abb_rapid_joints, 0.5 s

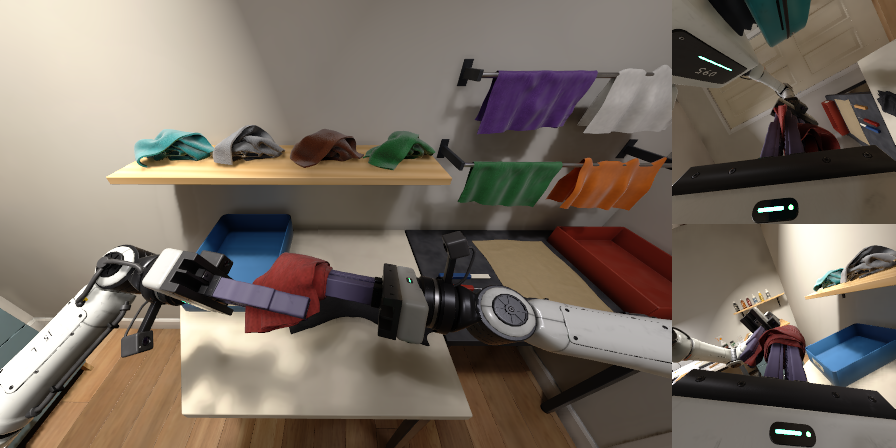R joints 61 55 -82 133 137 1 140, 370 52 315, 24 97 0, 84 -21 -50, 4. L joints 19 42 -18 119 -49 70 -172, 314 45 322, -23 -97 0, 33 -8 -94, 5. Torso joints 395. Base. Head 0 38. Camera 156 0 577, 79 0 -61, 0 -100 0
T_ROB_R: MoveAbsJ [60.7,55.5,-81.6,133.1,136.9,0.6,140.3], vmax, fine, tool0;
T_ROB_R: g_MoveTo 3.9;
T_ROB_L: MoveAbsJ [18.7,42.4,-18.1,119.4,-48.8,69.9,-172.3], vmax, fine, tool0;
T_ROB_L: g_MoveTo 4.6;
Set_torso [394.7];
Set_base [0.0,0.0,0.0];
Set_head [-0.1,37.8];

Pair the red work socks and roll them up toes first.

T_ROB_R: MoveAbsJ [60.5,55.5,-81.5,133.2,136.9,0.7,140.3], vmax, fine, tool0;
T_ROB_L: MoveAbsJ [11.0,41.2,-13.1,122.7,-50.5,72.0,-172.8], vmax, fine, tool0;
T_ROB_L: g_MoveTo 15.6;
